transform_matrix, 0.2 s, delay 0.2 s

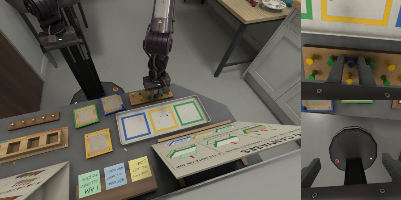R 308 1 995, 0 0 -100, 0 -100 0, 110. L 504 295 829, 0 0 -100, -17 -99 0, 23. Base. Camera 873 77 1415, -50 26 -83, 43 90 2
right matrix: 1.000 0.000 -0.003 0.308 0.000 -1.000 -0.002 0.001 -0.003 0.002 -1.000 0.995; gripper: 0.110
left matrix: 0.985 -0.171 0.001 0.504 -0.171 -0.985 0.002 0.295 0.001 -0.002 -1.000 0.829; gripper: 0.023
base: 0.000 0.000 0.000

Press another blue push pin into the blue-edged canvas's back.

right matrix: 1.000 0.001 -0.002 0.307 0.001 -1.000 -0.001 0.001 -0.002 0.001 -1.000 0.995
left matrix: 0.985 -0.171 0.003 0.504 -0.171 -0.985 0.002 0.295 0.002 -0.002 -1.000 0.827; gripper: 0.000
